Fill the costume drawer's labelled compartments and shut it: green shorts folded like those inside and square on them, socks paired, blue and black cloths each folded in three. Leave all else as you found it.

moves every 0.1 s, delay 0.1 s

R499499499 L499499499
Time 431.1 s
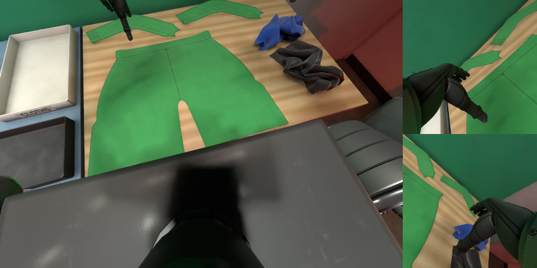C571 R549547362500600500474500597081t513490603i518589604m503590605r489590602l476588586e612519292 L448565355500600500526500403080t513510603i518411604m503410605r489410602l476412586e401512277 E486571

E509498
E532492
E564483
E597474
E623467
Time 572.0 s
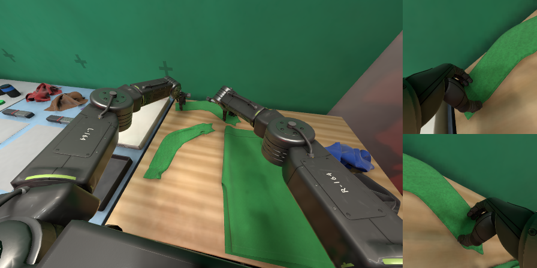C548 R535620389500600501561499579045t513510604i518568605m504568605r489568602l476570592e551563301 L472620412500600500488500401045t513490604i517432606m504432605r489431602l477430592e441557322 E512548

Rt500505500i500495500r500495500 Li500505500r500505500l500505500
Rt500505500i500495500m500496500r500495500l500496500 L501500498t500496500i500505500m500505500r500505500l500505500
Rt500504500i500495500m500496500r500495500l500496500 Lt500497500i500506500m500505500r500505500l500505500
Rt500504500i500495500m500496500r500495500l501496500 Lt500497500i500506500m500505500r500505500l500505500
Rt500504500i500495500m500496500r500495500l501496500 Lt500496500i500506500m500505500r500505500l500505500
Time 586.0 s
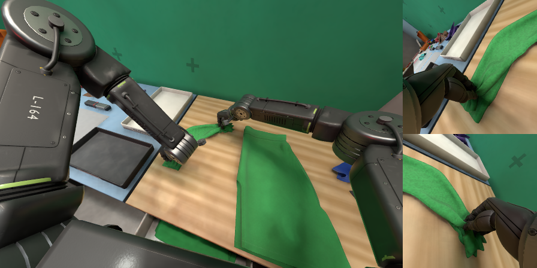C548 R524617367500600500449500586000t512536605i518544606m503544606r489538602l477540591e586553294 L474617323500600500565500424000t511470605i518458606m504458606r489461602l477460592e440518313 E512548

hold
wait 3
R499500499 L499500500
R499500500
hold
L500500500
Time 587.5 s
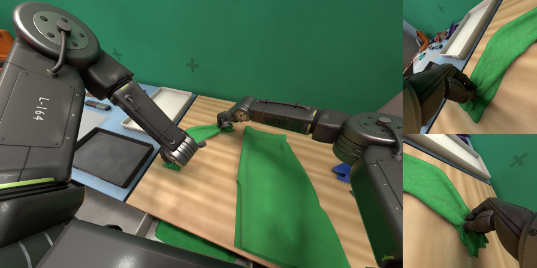C548 R524618366500600500449500586000t512537605i519547606m505548606r489546603l475546593e587554294 L474619323500600500565500424001t511469604i518455606m502454605r489455603l475453594e441519314 E512548

Rt501469499i498519498m499519499r501517499 Lt501525500i499479499m501483499r500482499l502483498
Rt500480499i499518497m500512499r501509499l501508499 Lt500515499i499482497m501486498r501490498
Rt500493499i499512497m500507499l501505499 Lt500505499i499487497m501490499l502495499
Ri500505499m500505500 Li500497500m500497500
Ri500497501m500502500 Lt500499501i501503502m500501501
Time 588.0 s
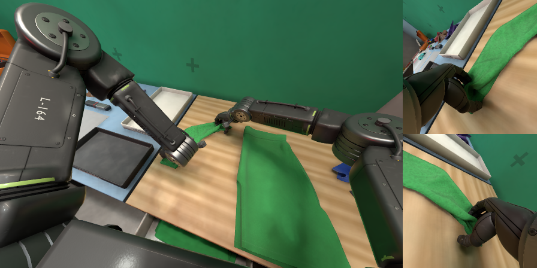C548 R524619366500600500449500586050t513509604i517574603m503571604r489569603l476569592e587554294 L474619323500600500565500424050t512490604i517426603m504429604r489431602l477430592e441519314 E512548

Ri501495502 Li501505502
Ri501496501m500499500
Rm500499501 Li500502500m500501500
Ri500498500m500498501
Rm500497501
hold
Rm500498500
Rm500498500
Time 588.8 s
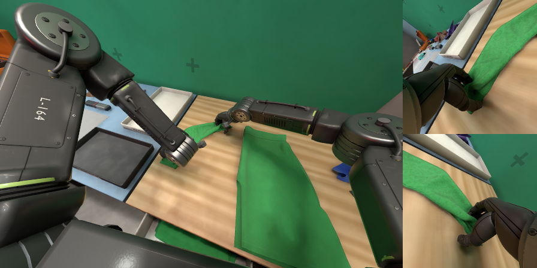C548 R524619366500600500449500586045t513510604i518568605m503568605r489569603l476570592e587554294 L474619323500600500565500424045t512489605i518431605m503432605r489431602l477429592e441519314 E512548

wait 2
R500499499i500501500l500501500 L500499499
R500492499t500495500i500506500m500506499r500506500l501504500 L500492499
R500485499t500490500i500510500m500512499r500510500l501507499 L500485499
R500480498t500491500m500511500 L500480499
R501478497500501500500m500505500l500504499 L499479500500501500500e493484490
R509478491500506500500l499503499 L496478508500505500500
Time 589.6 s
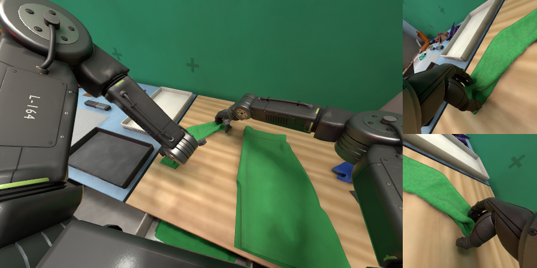C548 R525616366500600500449500586059t513504604i518575605m503576605r489576603l477576591e587552294 L474615323500600500565500424045t512489605i518432605m503432605r489431602l477429592e439516312 E512548

R519479484500511500500 L492477518500510500500
R526479478500514500500 L490476524500514500500
R528479477500515500500e525481482 L489475525500515500500
R528479476500515500500 L489475526500515500500
R528479477500515500500 L488476526501515500500
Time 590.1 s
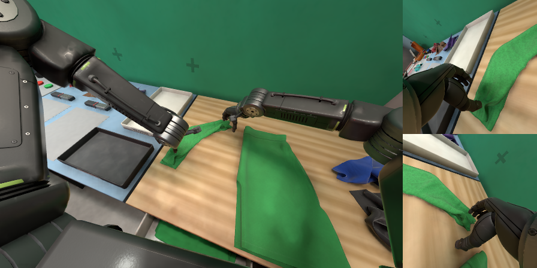C548 R533605360500600500463500593065t513500604i518578605m503578605r489579603l476579590e596545288 L471604331500600500553500415045t512489605i518432605m503432605r489431602l477429592e428509305 E512548

R528479476499515500500 L488476526501515500500e465502484
R529480476499515500500 L489477525501515500500e462511487
R532486472499514500500 L490483523500516501500e464519491
R536492468499513500500 L492490522500517501500e468524494
R540496466499513500500 L493494520501517500500e474526496
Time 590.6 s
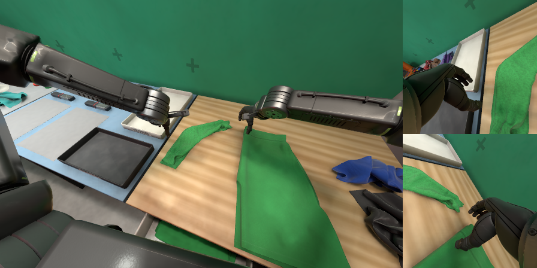C548 R546597349500600500486499599065t513500604i518578605m503578605r489579603l476579590e607539278 L466594343500600500531500405045t512489605i518432605m503432605r489431602l477429592e411511297 E512548

R541498465499513500500 L494496520501517500500e475525496
R541498464500512500500 L494496520501517500500e478524496
R540499464499512499500 L493496520500517500500e480524496
R541498464499512499500 L493496520501517500500e484522497
R538498466499512500500 L494496518501516500500e486520497
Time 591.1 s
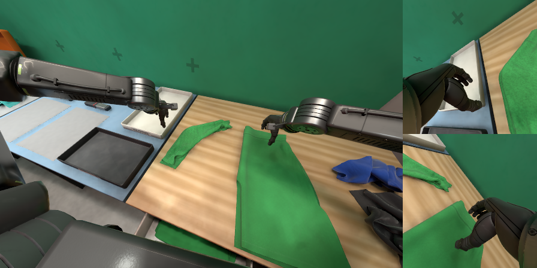C548 R564595334499600501505499600065t513500604i518578605m503578605r489579603l476579590e620540261 L463592352500600500504500400045t512489605i518432605m503432605r489431602l477429592e400522295 E512548

R526499476499508500500 L496497512501511500500
R513500488
hold
hold
hold
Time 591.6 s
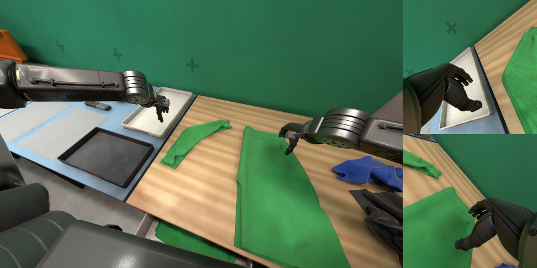C548 R574595325499600500516500599065t513500604i518578605m503578605r489579603l476579590e626542250 L461591358500600500489500401045t512489605i518432605m503432605r489431602l477429592e396528294 E512548

hold
hold
hold
L500500498
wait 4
B495500499
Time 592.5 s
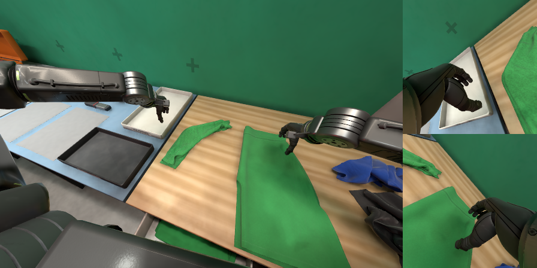C548 R575595325500600500516500599065t513500604i518578605m503578605r489579603l476579590e626542249 L461591357500600501489501401045t512489605i518432605m503432605r489431602l477429592e396528294 E512548

B487501498
L499498497500500500500 B478502496
B469502495
B460503494
B452503492
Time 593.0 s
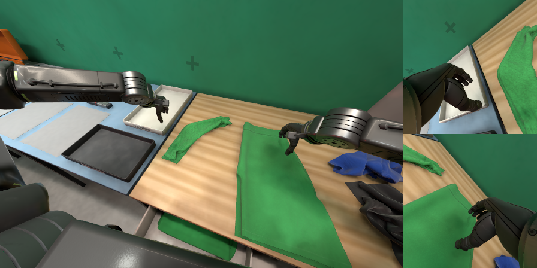C548 R574595325500600500516501599065t513500604i518578605m503578605r489579603l476579590e626542248 L461591357500600500489500401045t512489605i518432605m503432605r489431602l477429592e396528293 E512548

L500499499 B446504491
B441505490
B437505489
B434505489
B432505489
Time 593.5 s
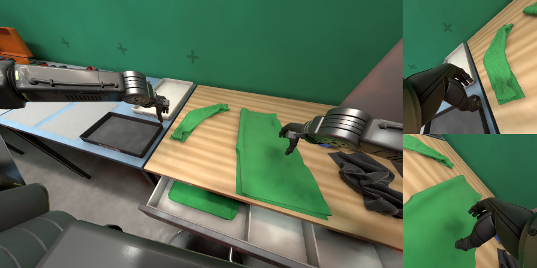C548 R575595325500600500516500599065t513500604i518578605m503578605r489579603l476579590e626542249 L461591357500600500489500401045t512489605i518432605m503432605r489431602l477429592e396528294 E512548

B432505489
B433505489
B434505489
B437505489
B442504490
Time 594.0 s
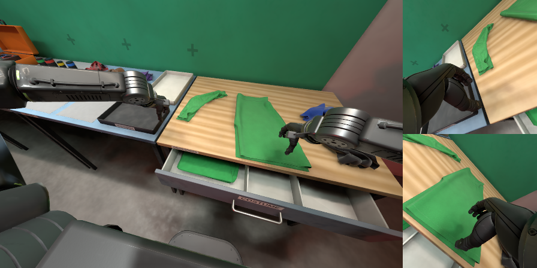C548 R575595325500600500516500599065t513500604i518578605m503578605r489579603l476579590e625542246 L461591358500600500489500401045t512489605i518432605m503432605r489431602l477429592e396528291 E512548

B449504491
B455504493
B462503494
B471502495
B480501496
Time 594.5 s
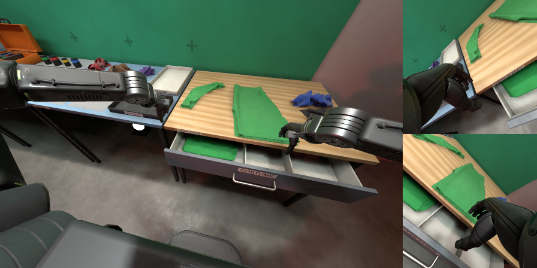C548 R575595326500600500516500599065t513500604i518578605m503578605r489579603l476579590e625542248 L461591358500600500489500401045t512489605i518432605m503432605r489431602l477429592e396528293 E512548

B489501498
hold
hold
hold
hold
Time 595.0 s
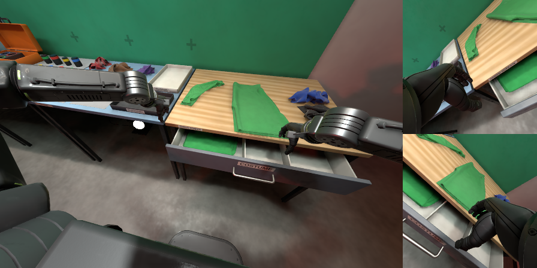C548 R575595326500600500516501599065t513500604i518578605m503578605r489579603l476579590e626542250 L461591358500600500489500401045t512489605i518432605m503432605r489431602l477429592e397528294 E512548

hold
E493501
E472505
E444510
E423514
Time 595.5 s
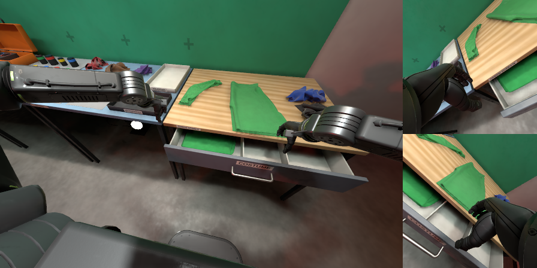C548 R571595328500600500513500599065t513500604i518578605m503578605r489579603l476579590e625542254 L457591356500600500492500400045t512489605i518432605m503432605r489431602l477429592e394527291 E510548

E423514
E444510
hold
hold
hold
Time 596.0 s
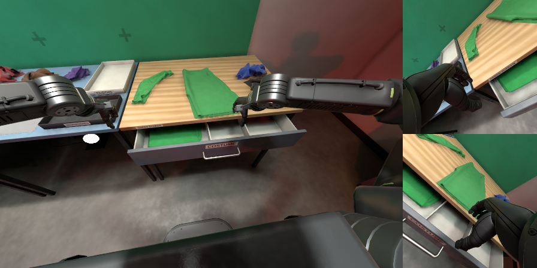C552 R536594346500600500479500598065t513500604i518578605m503578605r489579603l476579590e610540294 L418590335500600500526500403045t512489605i518432605m503432605r489431602l477429592e380526253 E491552

hold
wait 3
R500496499e499497501 L500496499e501497501
R500489499e499490501 L500489499e501490501
R500480499e499482501 L500480499e500482501
R500473499e500476501 L500473499e500476501
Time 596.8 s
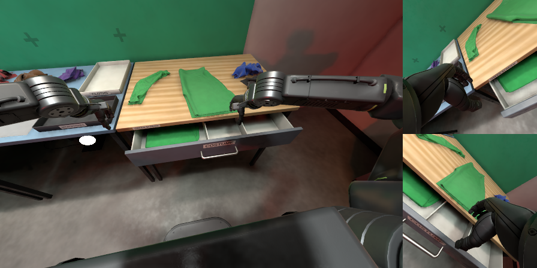C552 R534593347500600500478500598065t513500604i518578605m503578605r489579603l476579590e610540296 L416590334500600500527500404045t512489605i518432605m503432605r489431602l477429592e380525251 E490552

R500469499e500473500 L500469499e500473501
R500469499e499472500 L500469499e501472501
R500473499e499474500 L501473499e501474501
R501477499e499476501 L501476499e501476501
R501478499e499478501 L500478499e500477502
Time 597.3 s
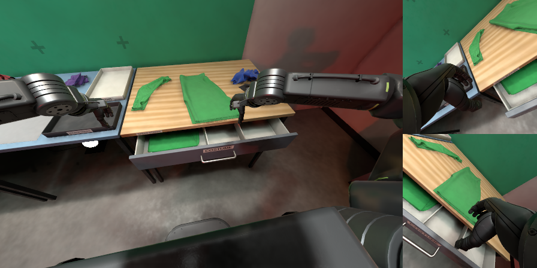C552 R534592347500600500478500598065t513500604i518578605m503578605r489579603l476579590e610539295 L416588334500600500527500404045t512489605i518432605m503432605r489431602l477429592e380525251 E490552

R500478499e499477501 L500478499e500476502
R500483499e499479502 L500483499e500479503
hold
hold
hold
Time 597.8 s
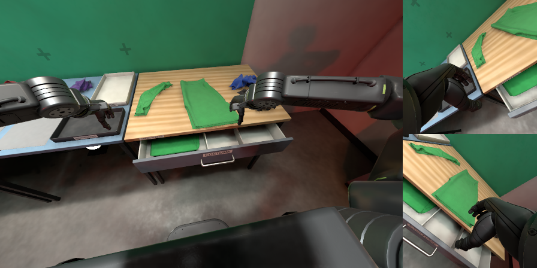C552 R534594347500600499478500598065t513500604i518578605m503578605r489579603l476579590e610541296 L416590334500600500527500404045t512489605i518432605m503432605r489431602l477429592e380527251 E490552

hold
hold
R500501499
R500515499
R499531499500501500500
R498542498
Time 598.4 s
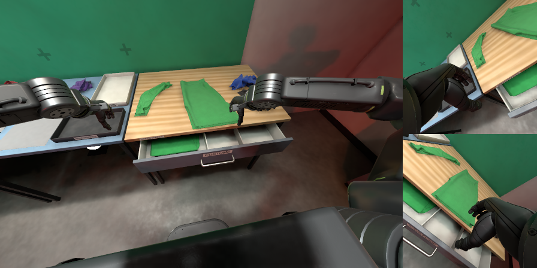C552 R534596347500600500478500598065t513500604i518578605m503578605r489579603l476579590e610541296 L416590334500600500527500404045t512489605i518432605m503432605r489431602l477429592e380527251 E490552

R498545498
R498545498501501500500e492516510
R499545499e491517510
R499545499e491517511
R498545498500501500500
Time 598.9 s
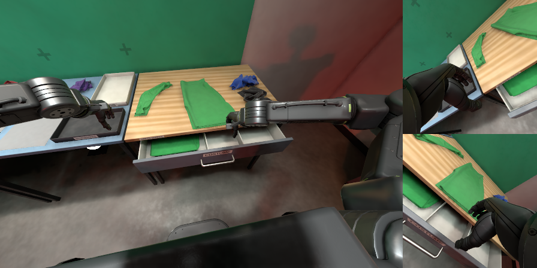C552 R533616347500600500480500598065t513500604i518578605m503578605r489579603l476579590e607549300 L416590334500600500527500404045t512489605i518432605m503432605r489431602l477429592e380527251 E490552

R498544499
R498545498500501500500
R499545499501501500500
R499543499e487522508
R499536499e488518507
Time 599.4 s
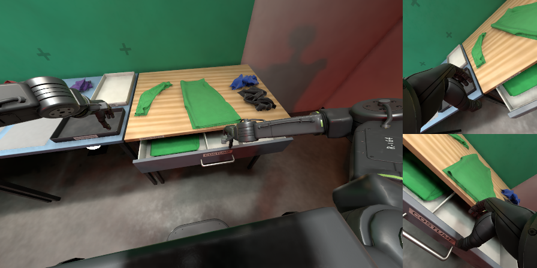C552 R532635347500600500481501598065t513500604i518578605m503578605r489579603l476579590e602558304 L416590334500600500527500404045t512489605i518432605m503432605r489431602l477429592e380526251 E490552

R499528499e490515505
R500524499500501500500e492512504
R501522499
R501522499
R500520499
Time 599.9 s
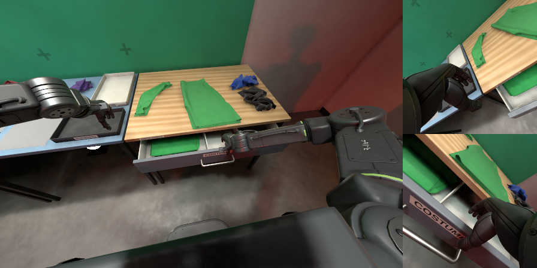C552 R532651347500600500482500598065t513500604i518578605m503578605r489579603l476579590e597566306 L416590334500600500527500404045t512489605i518432605m503432605r489431602l477429592e380527251 E490552

R500514499
hold
hold
hold
Rt500504500i500496500m500497500r500498500l500497501
Rt500510500i500490500m500491500r500493500l501492501
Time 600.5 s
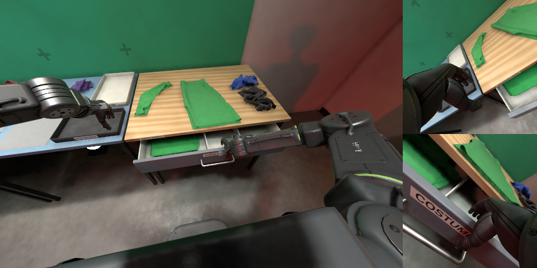C552 R532657347500600500482500598065t513500604i518578605m503578605r489579603l476579590e596569306 L416590334500600500527500404045t512489605i518432605m503432605r489431602l477429592e380527251 E490552

Rt500513500i500487500m500488500r500489500l500488501
Rt500513500i500487500m500488500r500489500l500488500
Rt500512500i500489500m500488500r500489500l500490500
Ri500495500m500495500l500495500
Rt500502500i500496500m500495500r500494499l500496500
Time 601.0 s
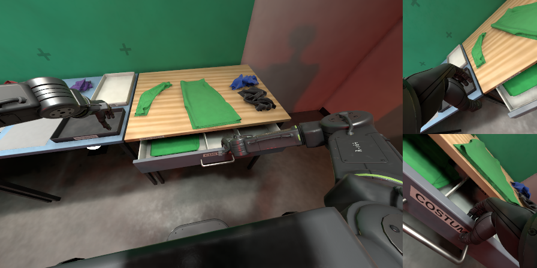C552 R532657347500600500482500598034t513516604i518561605m503563605r489565603l477563592e596569306 L416590334500600500527500404045t512489605i518432605m503432605r489431602l477429592e380527251 E490552

Rt500502500r500496499
Rt500507498i500496499r500494500l500496500
Rt501520494i499490497m500495498r500498500l501500500
Rt503528490i499486496m500493498r500495500l500496500
Rt502521494i500490498m500496499
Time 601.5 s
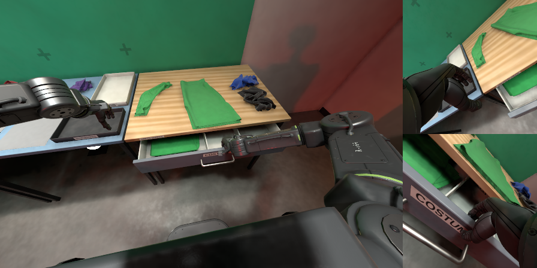C552 R532657346500600500482500598022t513521604i518555604m503557605r489557602l477558592e596569306 L416590334500600500527500404045t512489605i518432605m503432605r489431602l477429592e380527251 E490552

Rt501513497i500494499m500499500r500496500l500496500
Rt501510498i500498500
Rt500506498i500501500m500502501
Rt500504499i500502501
Rt500503499i500503501m500503501
Rt500502499i500504501
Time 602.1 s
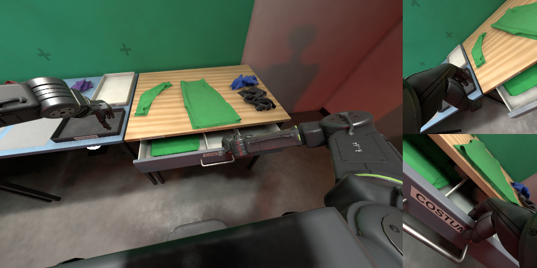C552 R532657347500600500482500598020t513521604i517552604m503556604r489553602l477554592e596569307 L416590334500600500527500404045t512489605i518432605m503432605r489431602l477429592e380527252 E490552

Rt500501500
Rt500501500
Rt500501500
hold
Rt500504499i500499500m500499500l500499500
Ri500498500
Rt500505499
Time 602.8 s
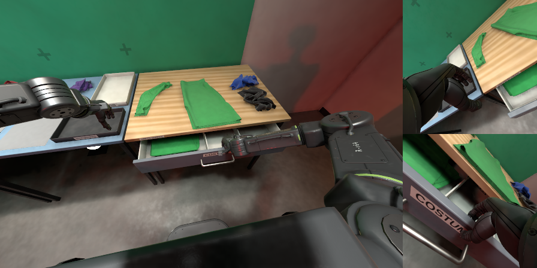C552 R532657347500600500482500598024t513520604i517556605m503557605r489552602l477554592e596569306 L416590334500600500527500404045t512489605i518432605m503432605r489431602l477429592e380527251 E490552

Rm500499500
hold
Rt500503500i500499500
Rt500502500
R501500496i501500500m500501500
R502500492t500502500
R502500489t500501500
R502500487i500498500r500498499
R503501481i499499499r500502499l500507500
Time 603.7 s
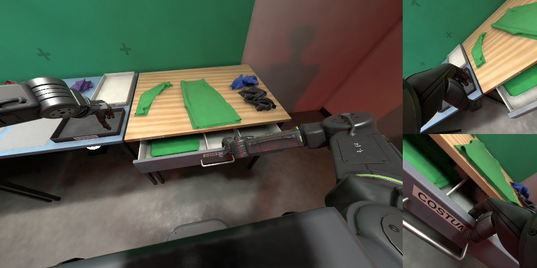C552 R532656345500600501482499598025t513521604i518559606m503559605r489557603l477553592e597569305 L417590334500600500527500404045t512489605i518432605m503432605r489431602l477429592e380527251 E490552

R504501476i499498499
R505501473i499496499m500497500r501501498l500505500
R505501473m500494499r501500499e507501494
R505503473i500494499
R505503473i500493499m500490498r500498500
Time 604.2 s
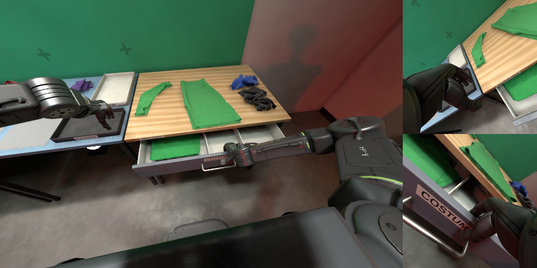C552 R534656336500600501482499598029t513521604i517561606m503563606r490560602l477560592e601570302 L417590334500600500527500404045t512489605i518432605m503432605r489431602l477429592e380527251 E490552

R505503473i500492499m500489498
R505503472
R506503472i500493498m501489497
R506503472i500493498m501489497
R506503473e505502494
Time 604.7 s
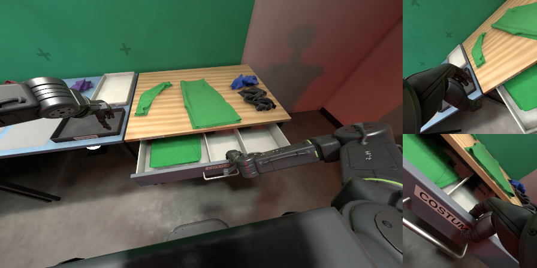C552 R536656325500600501482499598025t513521604i518558605m504560606r490558602l477560592e604571299 L417590334500600500527500404045t512489605i518432605m503432605r489431602l477429592e380527251 E490552

R505502472m500490497
R505502472
R505502473i500496499
R505502473m500491497
R505502473i500497500
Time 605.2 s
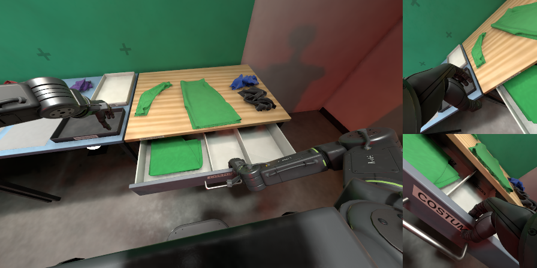C552 R538656315500600501482499598024t513521604i518556605m504558606r490558602l477560592e607573295 L417590334500600500527500404045t512489605i518432605m503432605r489431602l477429592e380527251 E490552

R505502472e508508487
R505502472
R505503472m500491496
R505503473i500498499
R505503473e507509486
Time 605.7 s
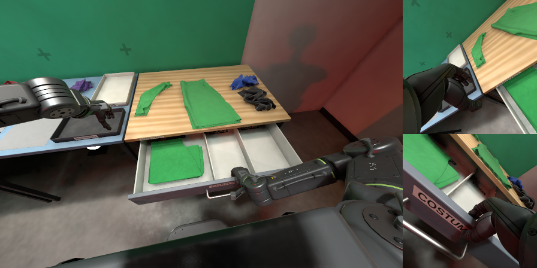C552 R540656304500600501482499598024t513521604i518556605m504558606r490558602l477560592e610576290 L416590334500600500527500404045t512489605i518432605m503432605r489431602l477429592e380527251 E490552

R505502474i500499500e507509485
R505502478e506507487
R504502483e504505490
R503502487499500500500e503504492
R503502488i500500501e503504492
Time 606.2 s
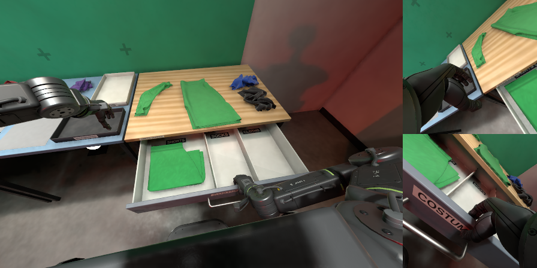C552 R541656296500600501482499598024t513521604i518556605m504558605r490558602l477560592e613579285 L417590334500600500527500404045t512489605i518432605m503432605r489431602l477429592e380527251 E490552

R503503488
R503503488m499490496
R503503488
R503503488i500501500
R503503489
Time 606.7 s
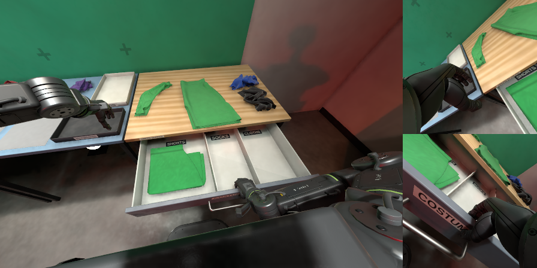C552 R542656292500600501482499598024t513521604i518556606m502559605r490558602l477560592e614580282 L417590334500600500527500404045t512489605i518432605m503432605r489431602l477429592e380527251 E490552

R503503489
Rm501489496
hold
Ri500502500
Rm501489496
hold
R502503496i500502500
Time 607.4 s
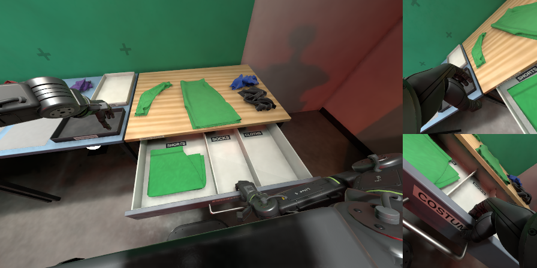C552 R542656290500600501482499598024t513521604i518557605m503558605r490558602l477560592e614580281 L416590334500600500527500404045t512489605i518432605m503432605r489431602l477429592e380527251 E490552

R502503494m501488496
R502503492i500503500
R502502491i500503501e502503494
R502502490m501488497e502504492
R502502490i500500501e503504491
R502502490i500498500e502503493
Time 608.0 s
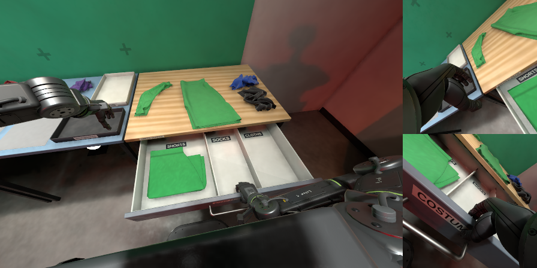C552 R543656288500600501482499598025t513521604i518560605m503557605r490558602l477560592e615581279 L416590334500600500527500404045t512489605i518432605m503432605r489431602l477429592e380527251 E490552

R502502490e501503495
R501502491e501502496
R501503492m500491497e500502498
hold
hold
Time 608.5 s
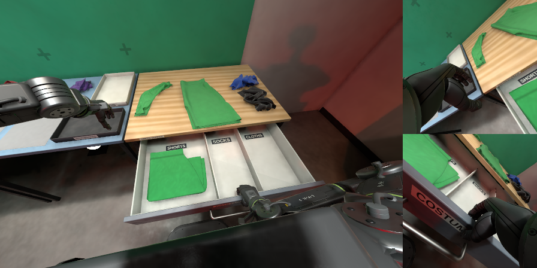C552 R543656285500600501482499598024t513521604i518558606m504556605r490558602l477560592e616582277 L416590334500600500527500404045t512489605i518432605m503432605r489431602l477429592e380527251 E490552

Rm501492498
Rm501493498
Rt500497500i500502500m500496499r500503500l500503500
R500502497t500492500i500508500m500503499r500508500l500508500
Rt500487500i500513500m500510500r500512501l500513500
Rt500485500i500515500m500512501r500514501l500514499
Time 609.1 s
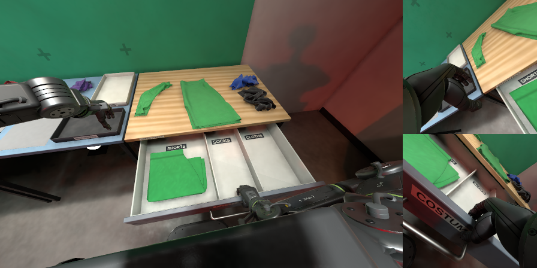C552 R543656285500600501482499598032t513516604i518563606m504557604r490563602l477565592e615582277 L416590334500600500527500404045t512489605i518432605m503432605r489431602l477429592e380527251 E490552

Rm500516501r500511500
Rm500512501
hold
hold
hold
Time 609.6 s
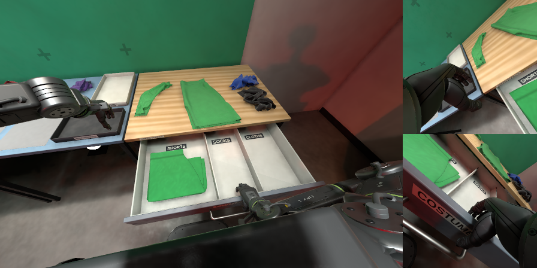C552 R543657285500600500482500598060t513503604i518575606m504576605r490576602l477577591e615582277 L416590334500600500527500404045t512489605i518432605m503432605r489431602l477429592e380527252 E490552

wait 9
R500497499 L500497499
R500491499e500491500 L500490499e501490501
R500482500e500482500 L500481499e501481501
R501475500e500475500 L501474499e501475501
R501473499e501474500 L501473499e500475500
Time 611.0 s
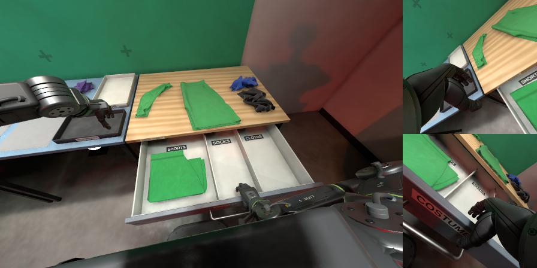C552 R543656285500600500482500598060t513503604i518575606m504576605r490576602l477577591e616583277 L416590334500600500527500404045t512489605i518432605m503432605r489431602l477429592e380527251 E490552

R500475499e500476500 L500475499e500476501
R500482499e499481501 L500482499e500480501
hold
hold
hold
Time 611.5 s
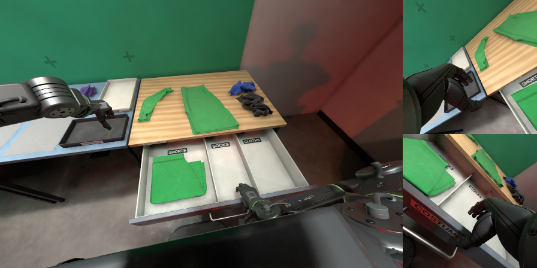C552 R543657285500600500482500598060t513503604i518575606m504576605r490576602l477577591e615582277 L416590334500600500527500404045t512489605i518432605m503432605r489431602l477429592e380526252 E490552

hold
hold
R495492514 L507506507t500505500i500495500m500495500r500495500l500495500e503506513
R490484529 L513514516t500508500i500493500m500493500r500493500e506514525
R487478540 L518520523e508520532
R486478542 L518521524l500498499e509521531
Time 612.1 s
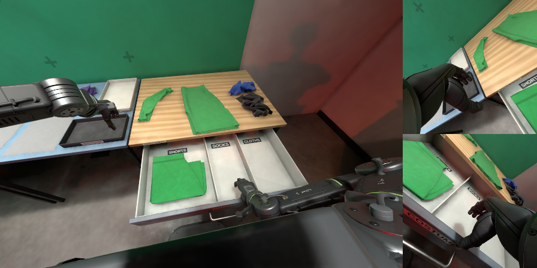C552 R542654290500600500482500598060t513503604i518575606m504576605r490576602l477577591e615581279 L418592337499600500527500404053t512493605i518427605m503428605r489427602l477425592e381528256 E490552

R486477542 L519520523e512516530
R486477541 L519519522
R487477540 L519520522
R487477541 L519520523
R487477542 L519520524
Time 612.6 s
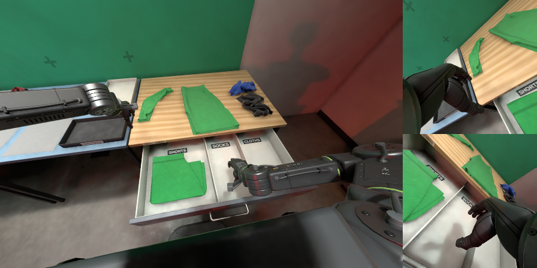C552 R535643310500600500482500598060t513503604i518575606m504576605r490576602l477577591e612576287 L428603349499600500527500404060t512497605i518425605m503425605r489424602l477426592e387535269 E490552

R486478542 L518520523
R482483544e483493524 L516518520501501500500
R478488547e477495528 L515516517
R475491549 L513514516501502500500
R475492550 L513514516
